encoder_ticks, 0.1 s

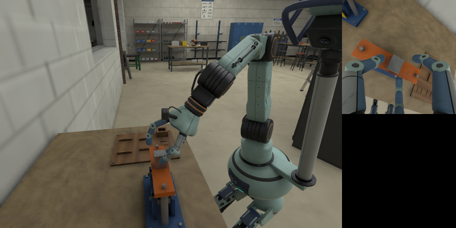R joints -24 -6 101 -36 49 144, 499 103 199, 57 -15 -81, -24 -97 2, 69, tips 0 -44 147, 36 21 147, -37 21 147. Torso joints 108. Base. Camera 656 515 516, -38 -83 -41, -91 42 0
1770,1975,3200,1639,2606,3690,69,0,-44,147,36,21,147,-37,21,147,108,0,0,2048

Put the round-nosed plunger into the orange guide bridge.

1754,1957,3169,1652,2655,3670,73,0,-45,147,39,22,147,-39,23,146,108,0,0,2048
